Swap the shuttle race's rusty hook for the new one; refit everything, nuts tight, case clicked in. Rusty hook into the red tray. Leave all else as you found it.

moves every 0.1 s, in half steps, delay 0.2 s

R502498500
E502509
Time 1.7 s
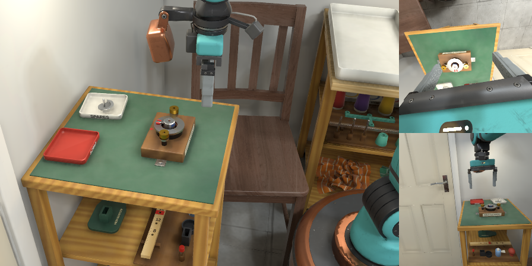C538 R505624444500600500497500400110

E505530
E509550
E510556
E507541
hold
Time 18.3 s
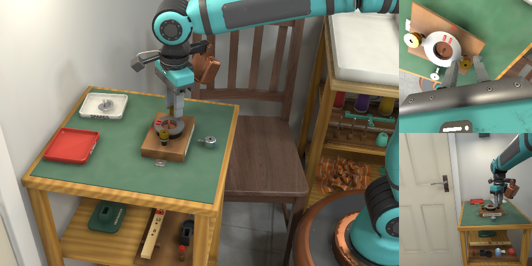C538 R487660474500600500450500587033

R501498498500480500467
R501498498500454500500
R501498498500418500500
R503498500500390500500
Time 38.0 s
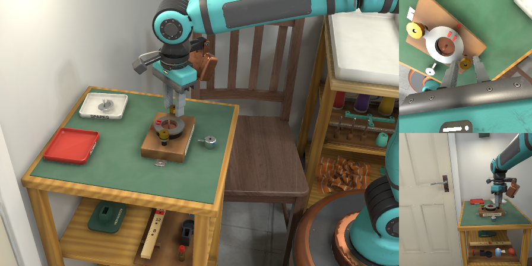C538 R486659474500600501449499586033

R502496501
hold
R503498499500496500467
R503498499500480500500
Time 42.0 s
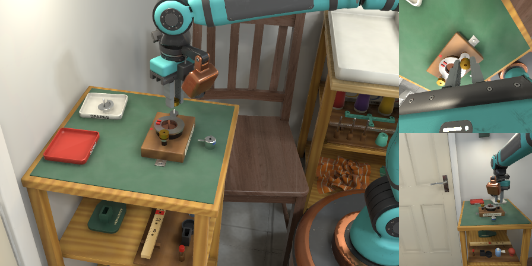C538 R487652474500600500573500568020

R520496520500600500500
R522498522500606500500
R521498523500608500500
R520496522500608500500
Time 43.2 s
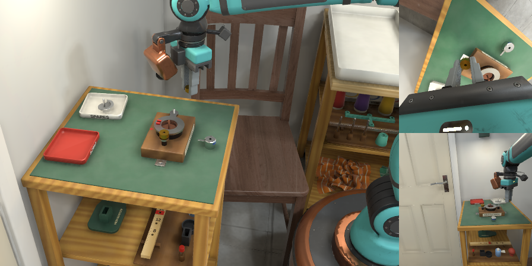C538 R496653486500600500542500409020

R516578517502580501500
R513574512502560500500
R508560506500536500500
R506542503
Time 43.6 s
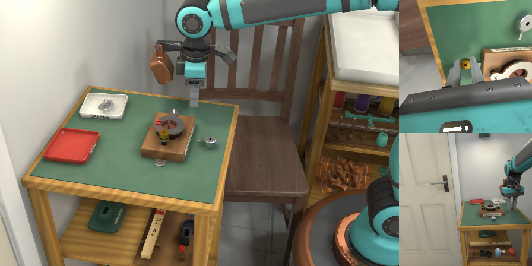C538 R499666489500600500491500400020

R502522502
hold
hold
hold
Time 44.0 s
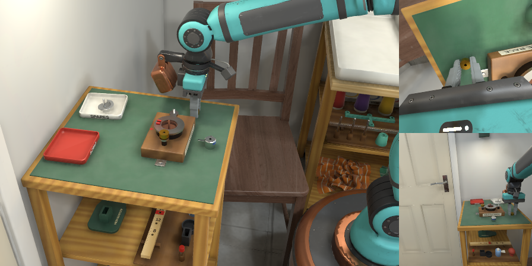C538 R499672489500600500484500401020

hold
R502498498500502500520
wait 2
R502498500
R502496500
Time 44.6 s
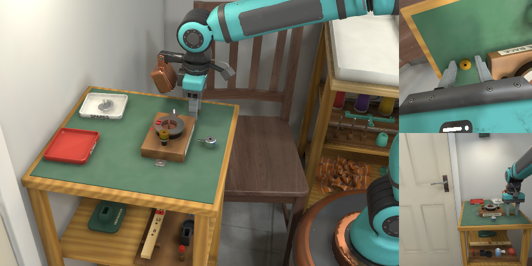C538 R499672489500600500483500401040

R502482500
R501464496500504500500
R495438485500520500500
R489420472500540500500
R480412453500566500500
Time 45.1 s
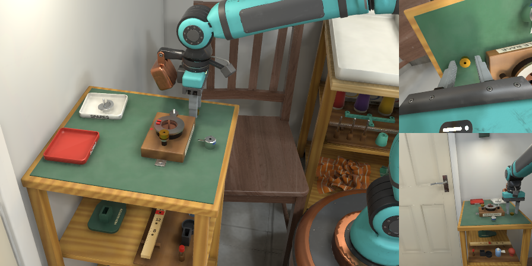C538 R499667488500600500479500402040

R476416438500586500500
R471436428500600500500
R470460423500606500500
R469482423500606500500
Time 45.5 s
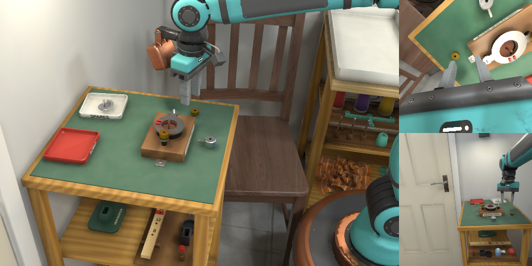C538 R495653479500600500437500422040

R469492424500606500500
R470496424500606500500
R470498424500608500500
R471500425500606500500
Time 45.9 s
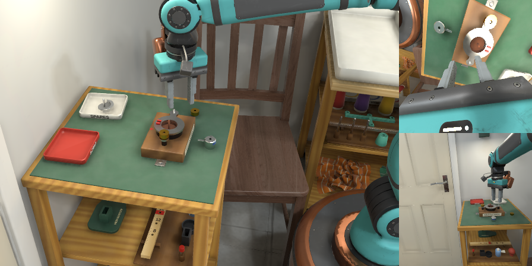C538 R489651465500600500403500476040

R472508428498602500500
R477524440498586500500
R482538453498566500500
R489542472500542500500
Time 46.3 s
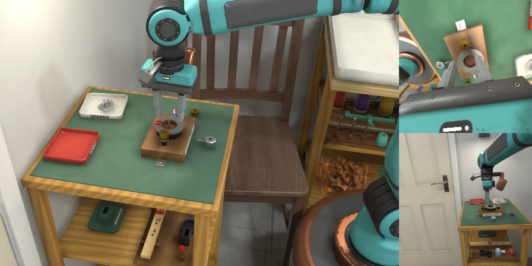C538 R484652453500600500407500536040

R495538485500522500500
R500524496
hold
hold
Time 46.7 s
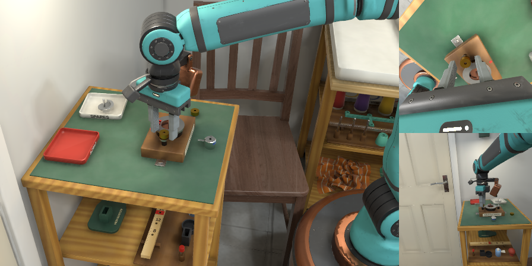C538 R482659449500600500416500554040

hold
hold
R500496500500500500460
hold
hold
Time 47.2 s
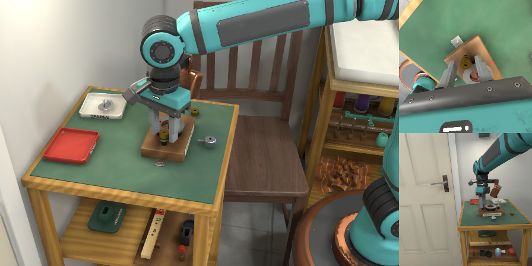C538 R482660449500600500416500554026

hold
R503498501500492500500
R503498501500480500500
R503498501500460500500
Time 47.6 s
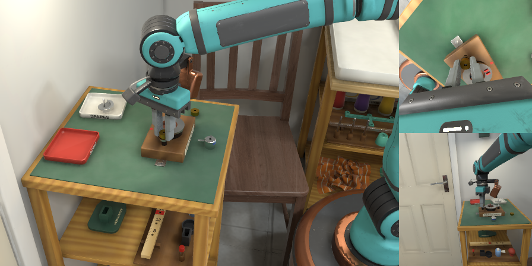C538 R482659449500600500415500553020

R502498499500442500500
R502498499498420501500
R502498499498396501500
R502498500498380500500
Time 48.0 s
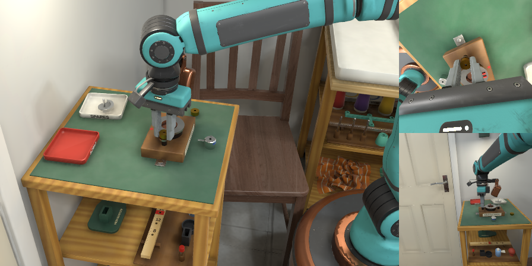C538 R482659449500600500403500524020

R502498500500372500500
R502498500500370500500
R502498501500368500500
R502498501500368500500
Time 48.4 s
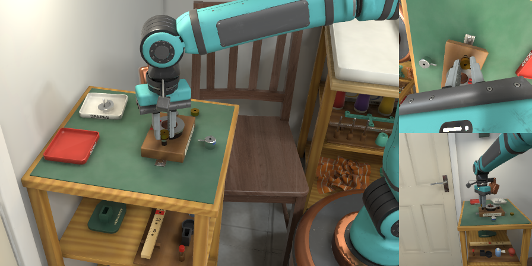C538 R482659449500600500413500451020

R503498500500368500500
R503498500500370500500
R502498499500370500500
R502498499500370500500
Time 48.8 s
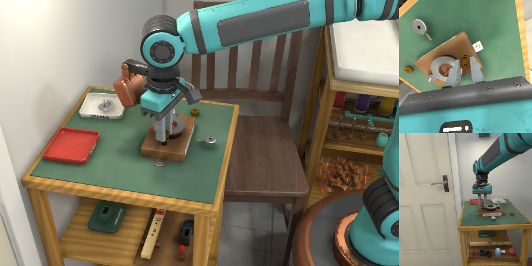C538 R482659449500600500475500403020

R502498500500368500500
R502498500500368500500
R502496501500368500500
R502496501500370500500
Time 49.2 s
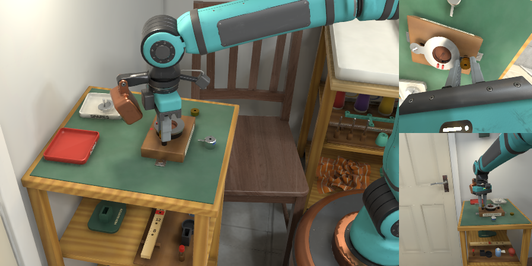C538 R482659449500600500552500415020

R503496500500370500500
R503496500500370500500
R502496499500368500500
R502496500500368500500
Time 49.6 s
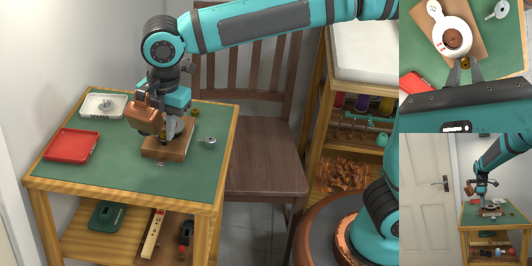C538 R482659449500600500599500487020

R502496500500368500500
R502496500500370500500
R502496501500370500500
R502496501500368500500
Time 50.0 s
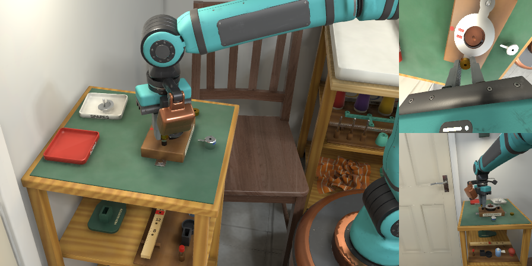C538 R482659449500600500584500554020

R503496500500368500500
R503496501500392500500
R502496499500436500500
hold
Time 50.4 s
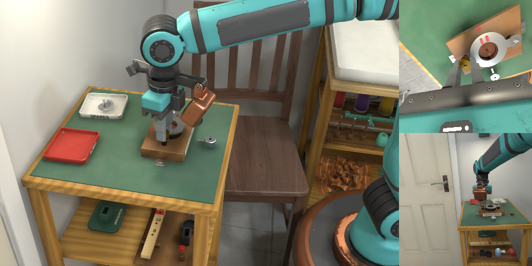C538 R482659449500600500522500598020

hold
hold
R502496500500520500513
R502496500500544500500
R502498500500580500500
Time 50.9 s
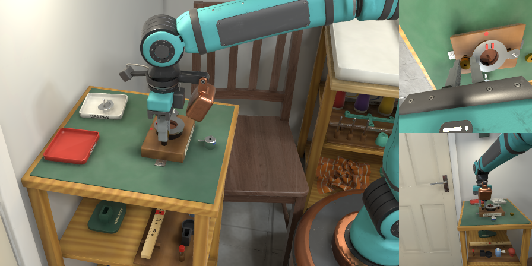C538 R482659449500600500513500599026

R502498502500608500500
R501498502500628500500
R501498502500634500500
R501498502500634500500
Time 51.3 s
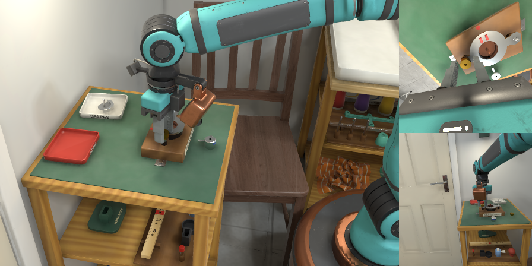C538 R482659449500600500558500582033

R503498500500634500500
R503498499500634500500
R502498499500634500500
R502498500500634500500
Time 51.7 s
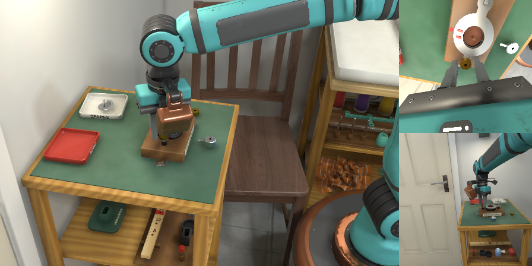C538 R482659449500600500599500514033

R502498502500632500500
R503496501501634502500
R503496501501634502500
R503496500501634501500
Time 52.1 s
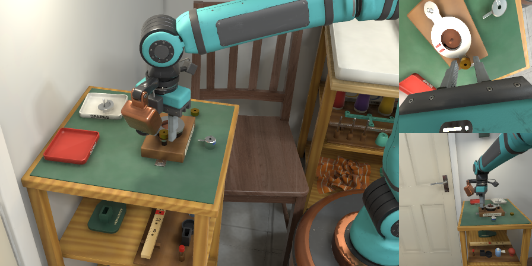C538 R482659449501600500578499437033

R502498501500632500500
R500498500500632500500
R500498500500634500500
R502498500500634500500
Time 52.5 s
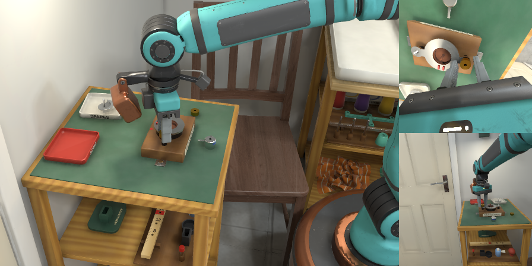C538 R482659449500600500508500400033

R502498500500634500500
R503498501500634500500
R502498499500634500500
R503498500500634500500
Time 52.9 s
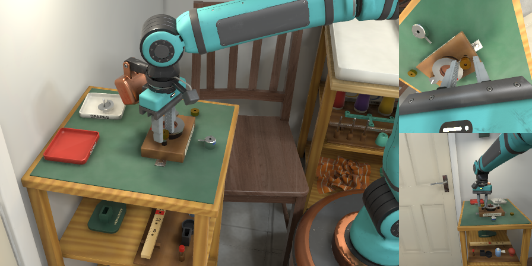C538 R482659449500600500425500434033

R502498501502634501500
R502496501502634501500
R500498500500634500500
R502498500500634500500
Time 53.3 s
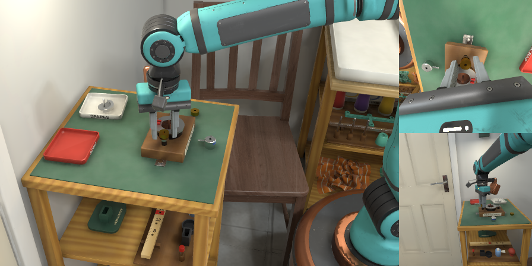C538 R482659449500600500400500510033

R503498501499626498500
R503498501499588498500
R500496500500544500500
hold
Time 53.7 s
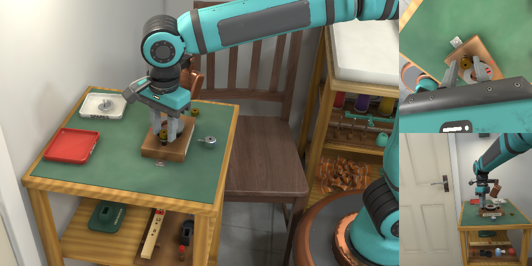C538 R482659449500600500433500575033

hold
hold
R503498500500478500467
R503498500500454500500
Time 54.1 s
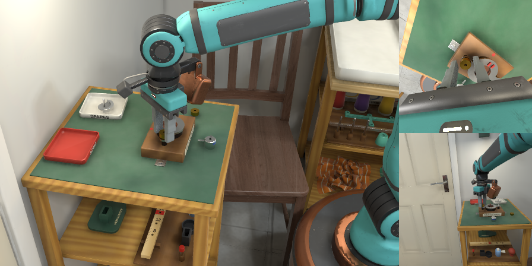C538 R482659449500600500438500578033

R504498501500418500500
R504498501500392500500
R503498500500374500500
R503498501500368500500
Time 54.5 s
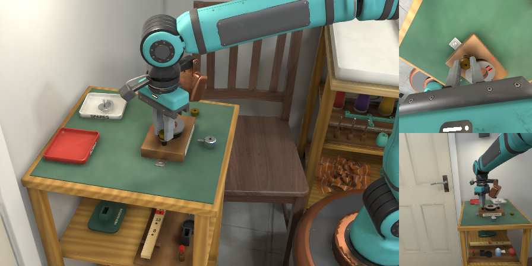C538 R482659449500600500416500555020

R502498501500366500500
R502498502500366500500
R502498502500366500500
R502498501500366500500
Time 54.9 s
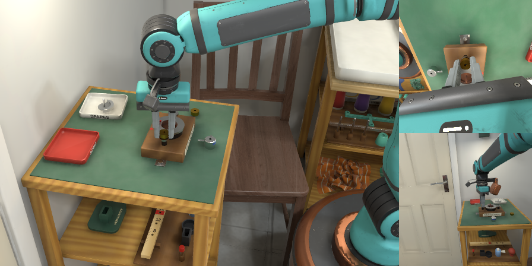C538 R482659449500600500402500478020

R502498501500366500500
R501498501500366500500
R501498502500366500500
R501498502500366500500
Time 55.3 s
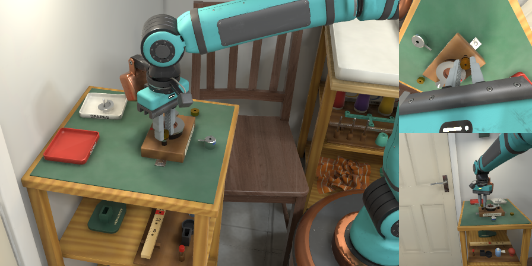C538 R482659449500600500450500414020

R502498502500366500500
R502498500500366500500
R502498500500366500500
R502498501500366500500
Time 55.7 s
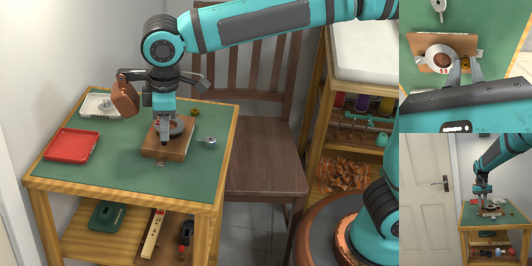C538 R482659449500600500529500404020

R502498501500366500500
R501498499500366500500
R502498499500366500500
R502498499500366500500
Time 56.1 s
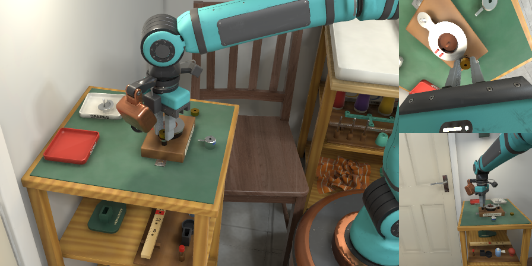C538 R482659449500600500590500455020

R502498500500366500500
R502498500500366500500
R502498501500366500500
R503498499500368500500
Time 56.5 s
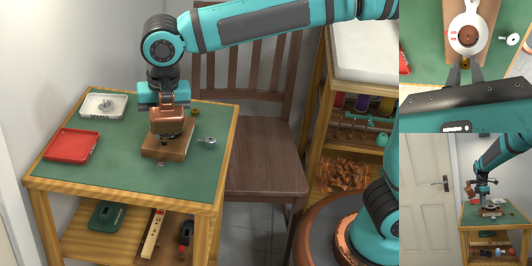C538 R482659449500600500594500535020

R503498500500368500500
R503498500500374500500
R503500501500410500500
hold
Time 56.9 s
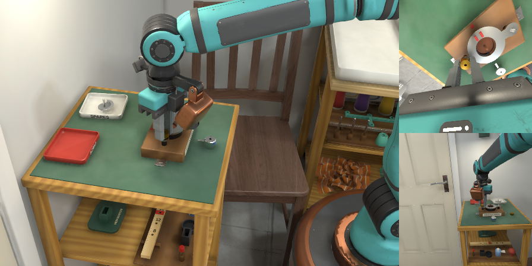C538 R482659449500600500539500592020

hold
hold
hold
R504500500500520500513
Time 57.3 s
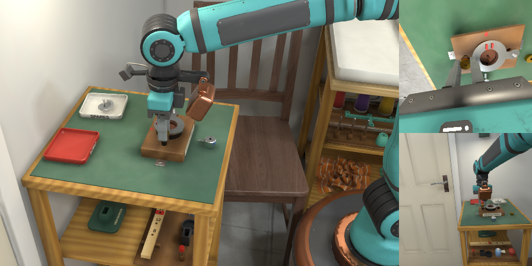C538 R482659449500600500511500599020

R504500500500546500500
R504500499500582500500
R502496502500610500500
R501496502500628500500
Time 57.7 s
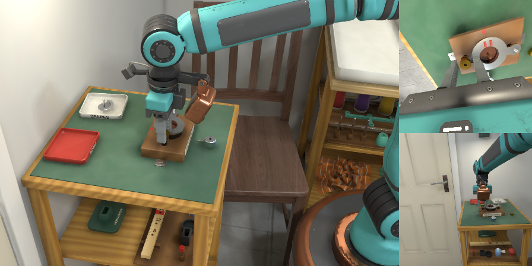C538 R482659449500600500533500594033

R501496502500632500500
R500498500500634500500
R503498500500634500500
R503498499500634500500
